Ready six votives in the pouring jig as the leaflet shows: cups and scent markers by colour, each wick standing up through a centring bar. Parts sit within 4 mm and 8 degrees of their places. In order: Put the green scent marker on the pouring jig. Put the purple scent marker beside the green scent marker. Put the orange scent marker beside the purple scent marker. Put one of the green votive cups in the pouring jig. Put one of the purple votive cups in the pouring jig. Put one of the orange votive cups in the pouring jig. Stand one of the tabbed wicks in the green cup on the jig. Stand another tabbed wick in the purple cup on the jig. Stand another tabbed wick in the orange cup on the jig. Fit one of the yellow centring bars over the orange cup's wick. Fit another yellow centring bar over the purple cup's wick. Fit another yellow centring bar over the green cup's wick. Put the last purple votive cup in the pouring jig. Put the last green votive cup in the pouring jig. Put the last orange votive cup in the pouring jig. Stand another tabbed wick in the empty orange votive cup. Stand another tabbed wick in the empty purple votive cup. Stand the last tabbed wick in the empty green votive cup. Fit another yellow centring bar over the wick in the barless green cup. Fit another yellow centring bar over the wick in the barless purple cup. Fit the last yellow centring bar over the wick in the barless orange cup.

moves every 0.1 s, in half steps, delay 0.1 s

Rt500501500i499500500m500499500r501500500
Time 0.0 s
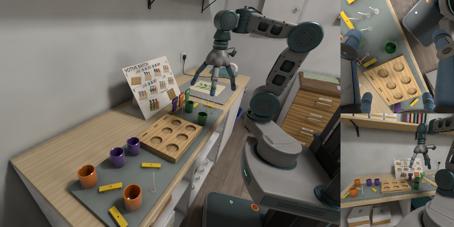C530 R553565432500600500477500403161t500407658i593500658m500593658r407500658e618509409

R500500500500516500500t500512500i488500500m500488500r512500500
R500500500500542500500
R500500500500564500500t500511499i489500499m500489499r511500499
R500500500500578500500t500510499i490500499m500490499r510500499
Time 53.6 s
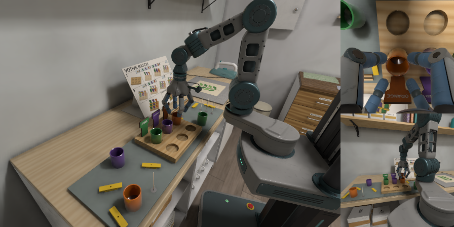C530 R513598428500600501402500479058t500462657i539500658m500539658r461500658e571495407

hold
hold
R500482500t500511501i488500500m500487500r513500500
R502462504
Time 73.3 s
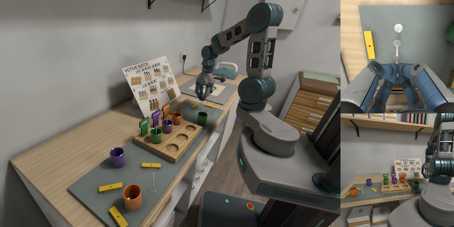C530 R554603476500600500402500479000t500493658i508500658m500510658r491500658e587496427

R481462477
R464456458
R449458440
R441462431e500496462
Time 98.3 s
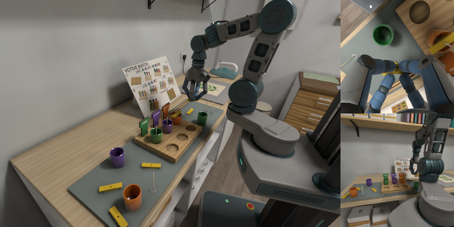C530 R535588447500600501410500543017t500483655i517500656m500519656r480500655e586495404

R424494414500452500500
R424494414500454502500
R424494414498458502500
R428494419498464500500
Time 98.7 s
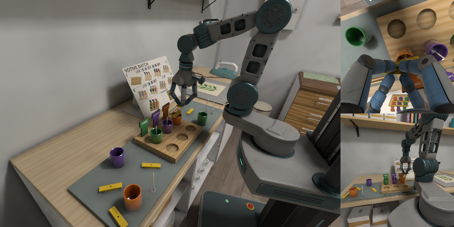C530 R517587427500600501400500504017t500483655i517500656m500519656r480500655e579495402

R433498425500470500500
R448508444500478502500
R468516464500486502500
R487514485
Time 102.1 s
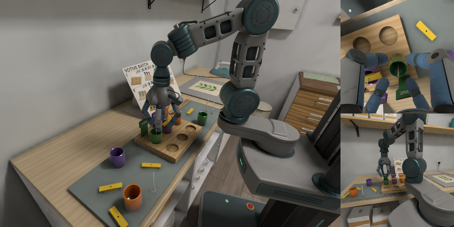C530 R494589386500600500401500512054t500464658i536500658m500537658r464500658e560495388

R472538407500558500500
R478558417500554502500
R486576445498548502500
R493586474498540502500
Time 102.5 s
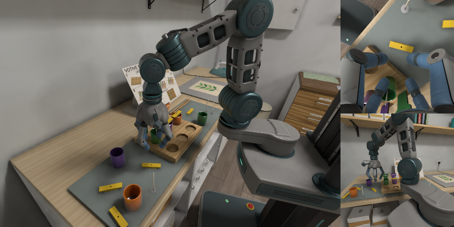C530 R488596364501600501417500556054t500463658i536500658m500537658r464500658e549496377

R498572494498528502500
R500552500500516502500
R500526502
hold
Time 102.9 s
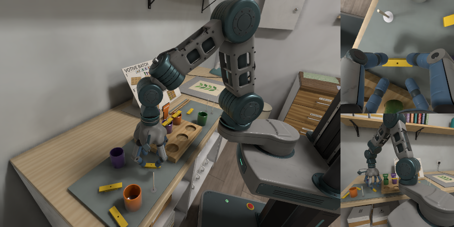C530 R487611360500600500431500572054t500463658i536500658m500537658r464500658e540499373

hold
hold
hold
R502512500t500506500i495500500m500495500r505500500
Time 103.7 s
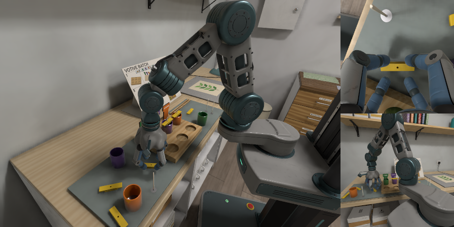C530 R487615360500600500431500573045t500469658i533500658m500533658r467500658e538500372

R500510500t500506500i495500500m500495500r505500500
R500504500t500506500i495500500m500495500r505500500
Rt500506500i495500500m500495500r505500500
Rt500506500i495500500m500495500r505500500
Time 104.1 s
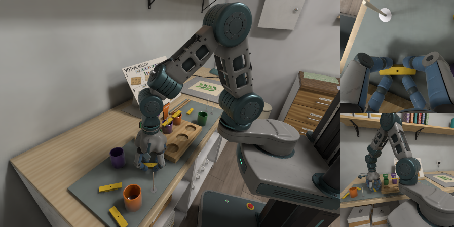C530 R487619360500600500431500572032t500476658i526500658m500527658r473500658e536501371

Rt500500499i495500500m500495500r500500499
Ri494500500m500500499r499500500
Rt500506497i495500497m500494497r507500497
Rt500511497i490500495m500488495r514500495
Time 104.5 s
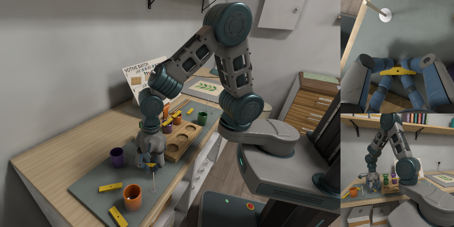C530 R487618360500600500431500572028t500478658i522500658m500524658r474500658e536501371

Rt500513495i485500491m500483492r518500492
Rt500509496i488500494m500486494r514500494
Rt500505498i497500499m500494498r507500498
Ri497500499m500495498r506500498
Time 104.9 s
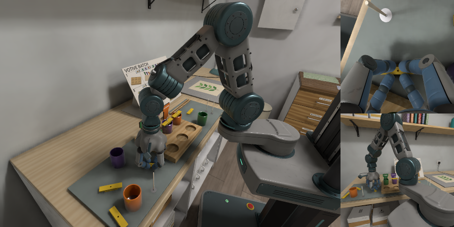C530 R487618360499600500431500572017t500484656i517500655m500519656r480500656e536501371

Rt500504498i495500498m500494497r507500497
Rt500505497i494500497m500493496r508500496
Rt500506498i493500497m500491496r509500496
Rt500507497i492500496m500490495r510500495
Ri491500495m500489495r512500495
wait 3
R500488500500498500500
R500468500500494500500
R500440502500480500500
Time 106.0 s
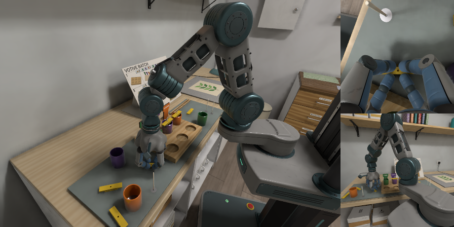C530 R487617360500600500431500572017t500484656i517500655m500519656r480500656e537501372

R500422504500466500500
R499416518500452500500
R503418532500444498500
R504428550500440498500
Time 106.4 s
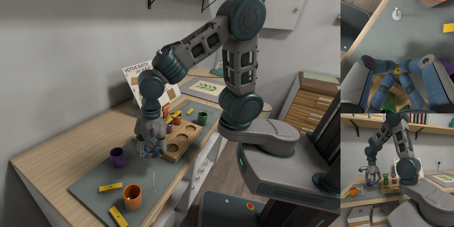C530 R487603361499600500416499555017t500484656i517500655m500519656r480500656e546497375

R505440560500440498500
R505452572500440498500
R506462578500442500500
R508476582500448500500
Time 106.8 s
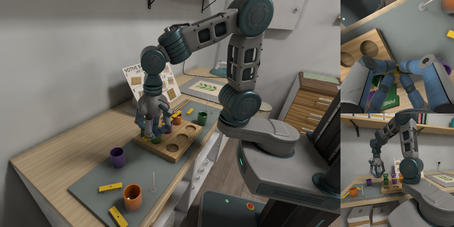C530 R488589373500600500401500515017t500484656i517500655m500519656r480500656e554496384

R506488580500456500500
R505504560500468498500
R502514538500480498500
R501512516
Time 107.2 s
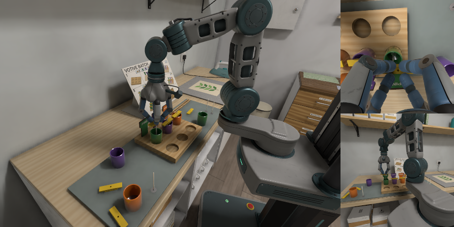C530 R490586388500600499401500485017t500484656i517500655m500519656r480500656e557495391

hold
hold
hold
R500514500502500500500
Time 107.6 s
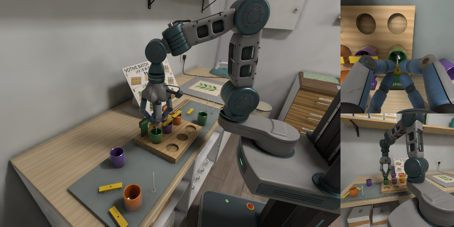C530 R490588391500600499402500479017t500484656i517500655m500519656r480500656e556496392

R500528502
R500534502
R502532502
R502530502
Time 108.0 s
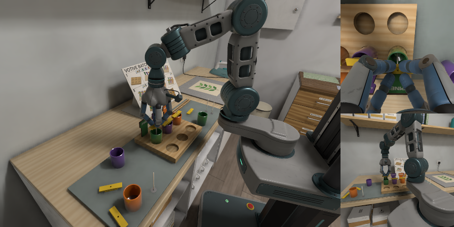C530 R490593392501600500402501479017t500484656i517500655m500519656r480500656e554496392

R500528500
R500524500
R500518500
hold
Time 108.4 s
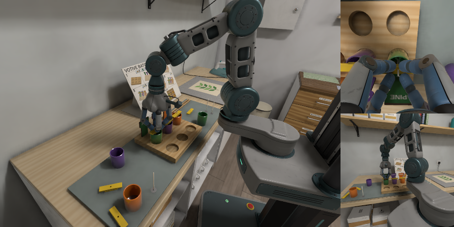C530 R490598392501600500402501479017t500484656i517500655m500519656r480500656e552497392

hold
R500500500
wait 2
Rt500504497i494500496m500492496r508500495
R500502500t500489501i509500501m500507500r493500500
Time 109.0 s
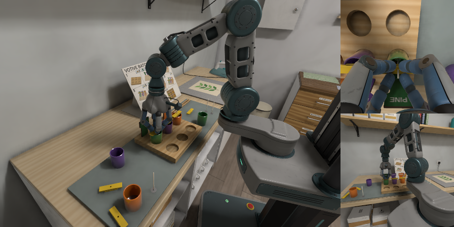C530 R490600392500600500402500479017t500484656i517500655m500519656r480500656e551497392

Rt500477502i526500503m500524502r476500501
R500498500t500472502i530500503m500530502r470500502
R500482500t500476500i525500501
R498464498i513500500
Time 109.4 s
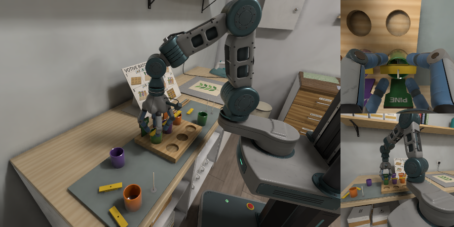C530 R490600392500600500402500479062t500460658i541500658m500541658r458500658e551497392

R488444491t500494500
R475436479
R452456460
R433484443
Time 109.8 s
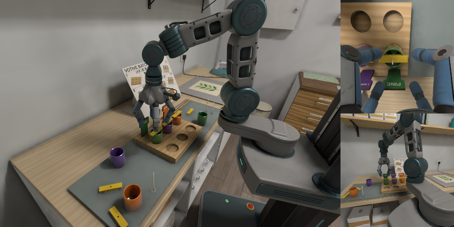C530 R486588389500600500402500479080t500450658i549500658m500549657r450500658e554496391

R421502434
R419508434
R423518436
R427530439
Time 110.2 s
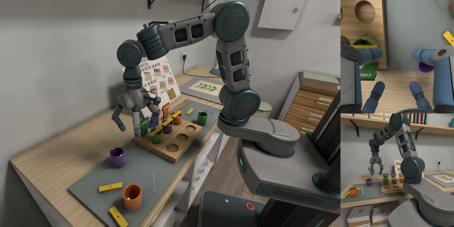C530 R470588376501600500402501479080t500451658i549500658m500549657r450500658e540500384

R433540443
R442544451
R459542466
R477536481
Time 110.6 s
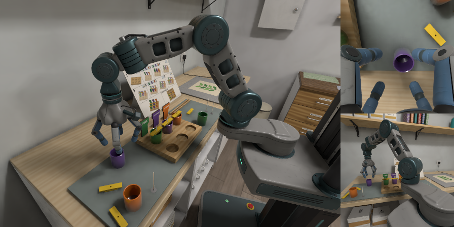C530 R457597364501600500402501479080t500451658i549500658m500549657r450500658e525508376

R490520494
hold
R500500500
hold
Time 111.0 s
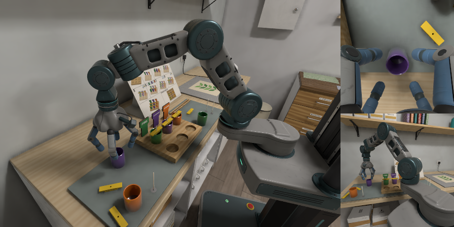C530 R455600363501600500402501479080t500451658i549500658m500549657r450500658e522511374

hold
R500520500t500505500i495500500m500495500r505500500
R500540500
R502548500t500505500i495500500m500495500r505500500
R502542500t500505500i495500500m500495500r505500500
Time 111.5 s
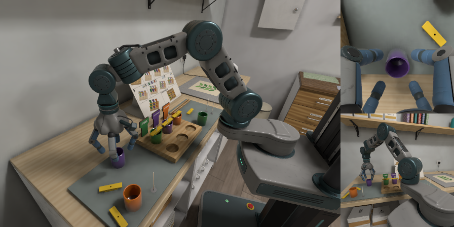C530 R455604363500600500402501479074t500454658i546500658m500546657r453500658e521512374

R502530500t500505500i495500500m500495500r505500500
R500520500t500506500i495500500m500495500r505500500
Rt500506500i495500500m500495500r505500500
Rt500505500i495500500m500495500r505500500
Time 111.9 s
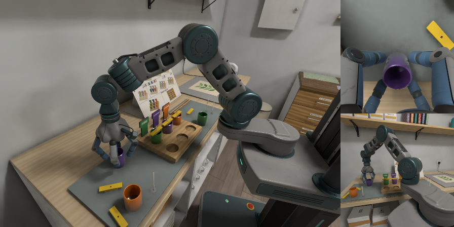C530 R455611363501600500402501479062t500460658i541500658m500541657r459500658e519513374

Rt500506500i495500500m500495500r505500500
Rt500505500i495500500m500495500r505500500
Rt500506500i495500500m500495500r505500500
Rt500501500i495500500m500499500r505500500
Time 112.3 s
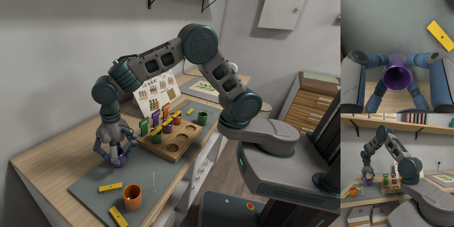C530 R455611363500600500402500479050t500467658i535500658m500535657r464500658e519514374

Ri495500500r501500500
Rt500505498i495500498m500494498r506500498
Rt500509497i489500496m500487496r512500496
R502492502t500512495i485500493m500482493r518500493
R504474504i485500494m500483494
R518454511t500511496
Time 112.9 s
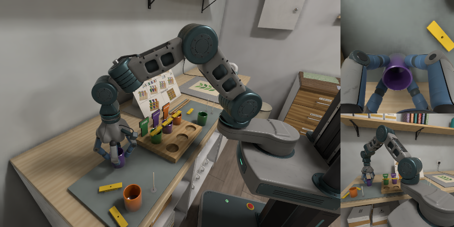C530 R455611363500600500402500479046t500469657i532500657m500534657r466500658e519513374

R537438520r516500494
R555432531
R566430537
R572434539
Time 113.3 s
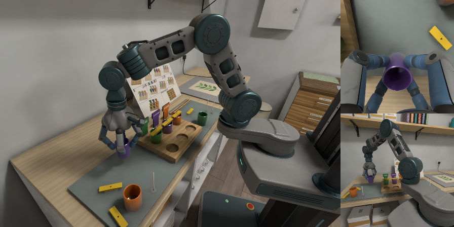C530 R462600367500600500402500479046t500469657i531500657m500534657r466500658e528506377

R574434541
R576440541e586470540
R580446544
R586460548
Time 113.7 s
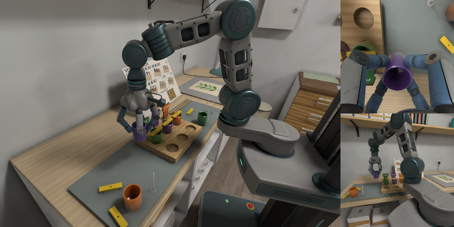C530 R475588374499600500402499479046t500469657i531500657m500534657r466500658e546498384

R590476548
R592494548
R592512550
R588530548
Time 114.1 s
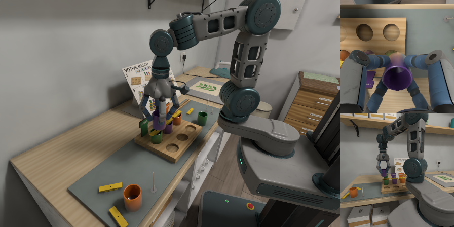C530 R493581384499600500402499479046t500469657i531500657m500534657r466500658e565495391

R580548546
R572558541
R562564535
R547558524500500500500e515500521
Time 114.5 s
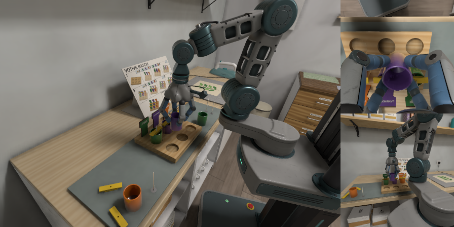C530 R513590395500600500402500479046t500469657i531500657m500534657r466500658e579495396

R525548513e495496524
R510532506e487496515
Re492500506
hold
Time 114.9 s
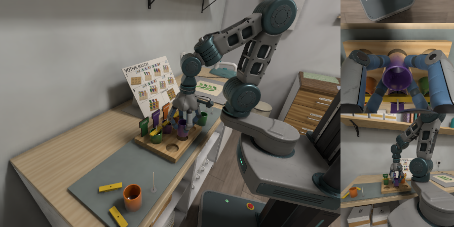C530 R519600398500600500402500479046t500469657i531500657m500534657r466500658e579495400

hold
hold
R500512500
R502524500502500502500e485498511
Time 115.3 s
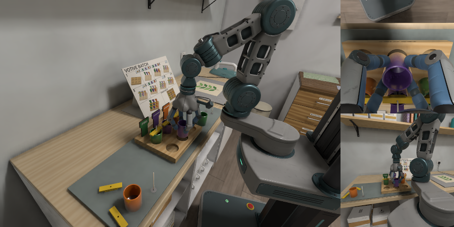C530 R519601398500600500402500479046t500469657i531500657m500534657r466500658e579495400

R502526500e483498515
R502522500e484498509
R500520500e484500505
R500518500e486500505
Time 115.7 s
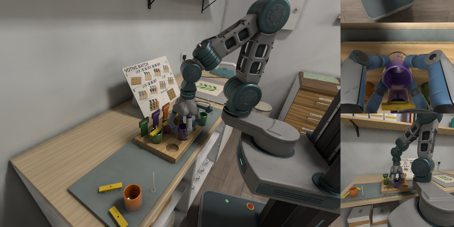C530 R519605398499600501402499479046t500469657i531500657m500534657r466500658e575495402

R500510500
hold
hold
R500502500t500505498i493500497m499492497r509500497
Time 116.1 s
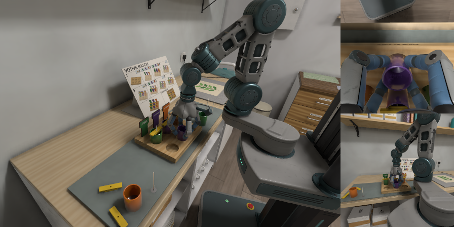C530 R519608398499600501402499479046t500469657i531500657m500534657r466500658e573495403

Rt500501500i499500500m500499500r499500500
Rt500498500i502500500m500502500r498500500
R500498500t500496500i504500500m500504500r496500500
R500484500t500489500i511500500m500510500r490500500e513500513
R502464502t500482500i517500500m500517500r484500500e529500521
R510440510t500486500i514500500m500512500r488500500e551500526
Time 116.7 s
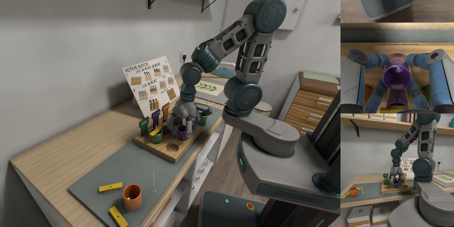C530 R519607398499600501402499479056t500464657i536500657m500538658r462500658e574495403

R517430521t500493500i508500500m500506500e563500529
R534450546r499500500e567502529
R551480572498500498500e565502529
R562500585e561500531
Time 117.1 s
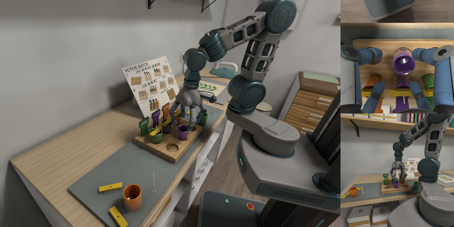C530 R522596401498600501402499479080t500451657i549500657m500550658r450500658e587495409

R564506585e557498527
R564508583e551498518
R562508583e547500512
R559510579
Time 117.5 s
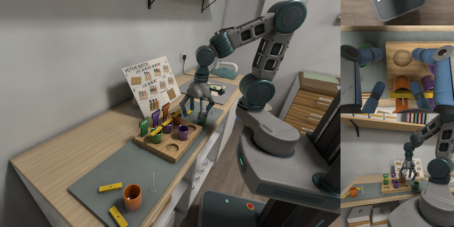C530 R536596420499600500402499479080t500451657i549500657m500549658r451500658e599495415

R555512573500500498500
R540518552
R523520531
R509514512
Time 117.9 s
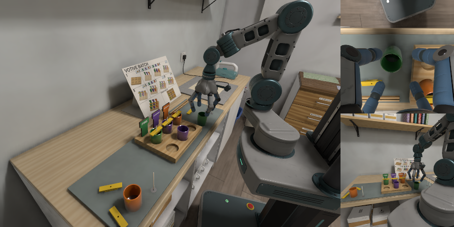C530 R546598434500600500402500478080t500451657i549500657m500549658r451500658e605495416

R502506504
hold
hold
R500518500t500505500i495500500m500495500r506500500e491502512
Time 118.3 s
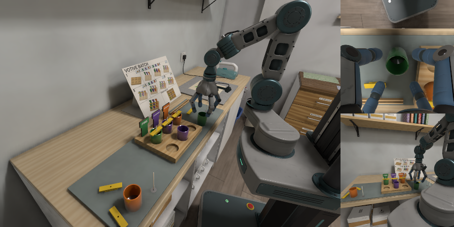C530 R548600437500600500402500479080t500451657i549500657m500549658r451500658e604495416

R500538500e481504517
R502548500t500505500i495500500m500495500
R498542500t500505500i495500500m500494500r506500500
R498530498t500505500i495500500m500494500r506500500
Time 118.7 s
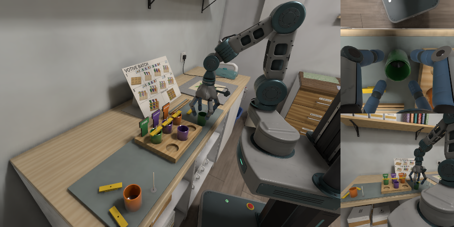C530 R548605437500600500402500479072t500455657i546500658m500546658r455500658e601495419

R500518500t500505500i495500500m500494500r506500500
R502508500t500505500i495500500m500494500r506500500
Rt500505500i495500500m500494500r506500500
R500500500t500505500i495500500m500494500r506500500
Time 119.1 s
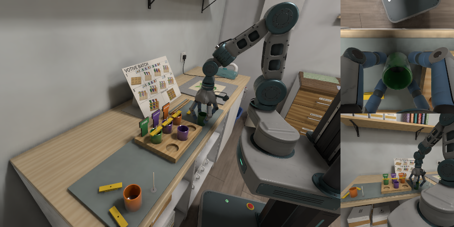C530 R548611437500600500402500479060t500461657i540500657m500539658r461500658e597496420

Rt500505500i495500500m500494500r506500500
Rt500505500i495500500m500494500r501500500
Rt500505500i495500500m500500499r500500499
Rt500502499i496500499m500495498r507500498
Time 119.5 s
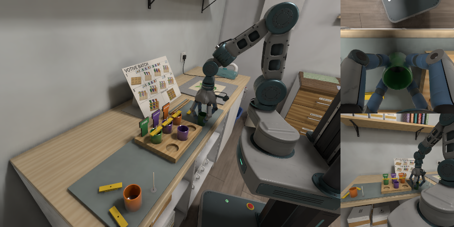C530 R548611437500600500402500479048t500467658i534500658m500534658r466500658e597496420

Rt500505497i491500496m500488495r514500495
Rt500509496i485500494m500482493r519500493
R500488500m500482494
R500468500t500509497
R492448490
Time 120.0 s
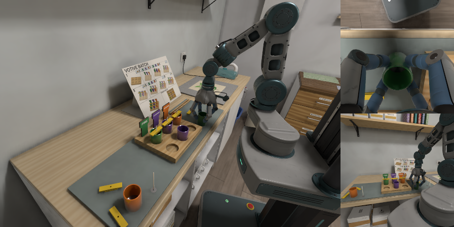C530 R548611437500600500402500479046t500468657i533500657m500533657r468500657e598496419

R479430471
R462428448
R447440430
R440456417
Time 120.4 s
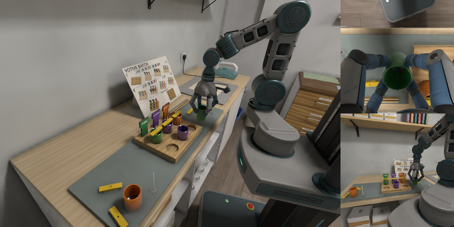C530 R544598431500600500402500479046t500468657i533500657m500533658r468500657e604495416

R438462413
R436468411
R434478409
R434490407
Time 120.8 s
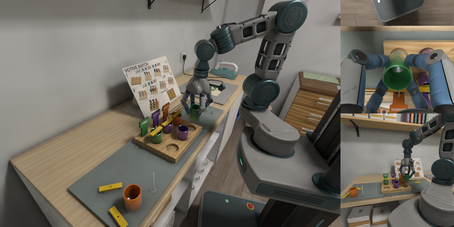C530 R532589414500600501402500479046t500468657i533500657m500533658r468500657e597495415

R434498407
R434500407
R432500409e425512471
R442516419
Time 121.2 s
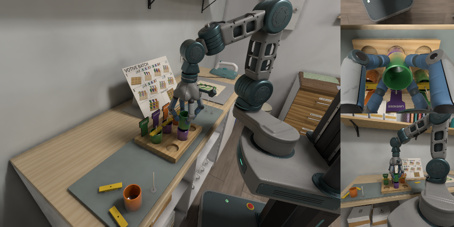C530 R519588396500600501402500479046t500468657i533500657m500533658r468500657e582495411

R457546438
R472560461
R487556483
R500538500
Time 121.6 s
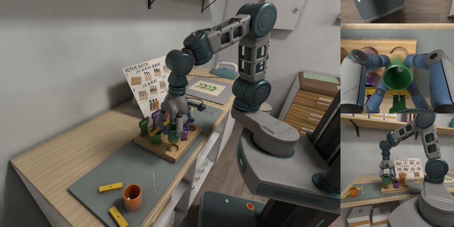C530 R508596380501600501402501479046t500468657i533500657m500533658r468500657e568498404

hold
hold
R500498500
R500500500
